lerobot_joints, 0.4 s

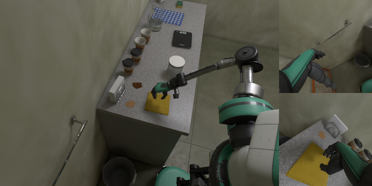R joints 51 105 -87 114 61 -19 30, 342 -478 980, 0 -2 -100, 100 0 0, 29, tips 15 25 124, 21 69 126, 4 69 125, -12 70 122, -27 72 109. L joints 119 73 -76 139 93 -96 66, 320 190 1331, 0 0 -100, -100 0 0, 96, tips 15 12 123, 21 -106 124, 4 -106 125, -13 -107 122, -28 -104 102. Torso joints 416. Camera 370 199 1950, 9 -57 -81, -98 -20 4
{"right_j1.pos": 50.7, "right_j2.pos": 105.3, "right_j3.pos": -87.2, "right_j4.pos": 114.0, "right_j5.pos": 61.0, "right_j6.pos": -18.6, "right_j7.pos": 30.2, "right_grip.pos": 30, "right_thumb_x.pos": 15.2, "right_thumb_y.pos": 25.0, "right_thumb_z.pos": 124.4, "right_index_x.pos": 21.0, "right_index_y.pos": 68.9, "right_index_z.pos": 125.5, "right_middle_x.pos": 4.0, "right_middle_y.pos": 69.4, "right_middle_z.pos": 125.0, "right_ring_x.pos": -12.4, "right_ring_y.pos": 69.9, "right_ring_z.pos": 121.7, "right_little_x.pos": -27.4, "right_little_y.pos": 72.1, "right_little_z.pos": 109.2, "left_j1.pos": 118.6, "left_j2.pos": 72.6, "left_j3.pos": -75.7, "left_j4.pos": 138.8, "left_j5.pos": 92.8, "left_j6.pos": -95.9, "left_j7.pos": 66.0, "left_grip.pos": 100, "left_thumb_x.pos": 15.0, "left_thumb_y.pos": 12.0, "left_thumb_z.pos": 123.1, "left_index_x.pos": 21.1, "left_index_y.pos": -105.6, "left_index_z.pos": 124.2, "left_middle_x.pos": 4.0, "left_middle_y.pos": -106.2, "left_middle_z.pos": 125.3, "left_ring_x.pos": -12.6, "left_ring_y.pos": -106.9, "left_ring_z.pos": 121.5, "left_little_x.pos": -28.2, "left_little_y.pos": -104.4, "left_little_z.pos": 102.2, "t1.pos": 415.7}

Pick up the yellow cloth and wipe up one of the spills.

{"right_j1.pos": 51.3, "right_j2.pos": 100.9, "right_j3.pos": -91.9, "right_j4.pos": 109.9, "right_j5.pos": 51.6, "right_j6.pos": -15.6, "right_j7.pos": 38.2, "right_grip.pos": 31, "right_thumb_x.pos": 15.4, "right_thumb_y.pos": 24.6, "right_thumb_z.pos": 124.4, "right_index_x.pos": 21.0, "right_index_y.pos": 69.1, "right_index_z.pos": 125.6, "right_middle_x.pos": 4.1, "right_middle_y.pos": 69.6, "right_middle_z.pos": 125.1, "right_ring_x.pos": -12.5, "right_ring_y.pos": 70.3, "right_ring_z.pos": 121.8, "right_little_x.pos": -27.2, "right_little_y.pos": 71.5, "right_little_z.pos": 109.5, "left_j1.pos": 118.6, "left_j2.pos": 72.6, "left_j3.pos": -75.7, "left_j4.pos": 138.8, "left_j5.pos": 92.8, "left_j6.pos": -95.9, "left_j7.pos": 66.0, "left_grip.pos": 100, "left_thumb_x.pos": 15.0, "left_thumb_y.pos": 12.0, "left_thumb_z.pos": 123.1, "left_index_x.pos": 21.1, "left_index_y.pos": -105.6, "left_index_z.pos": 124.2, "left_middle_x.pos": 4.0, "left_middle_y.pos": -106.2, "left_middle_z.pos": 125.3, "left_ring_x.pos": -12.6, "left_ring_y.pos": -106.9, "left_ring_z.pos": 121.5, "left_little_x.pos": -28.2, "left_little_y.pos": -104.3, "left_little_z.pos": 102.2, "t1.pos": 415.7}
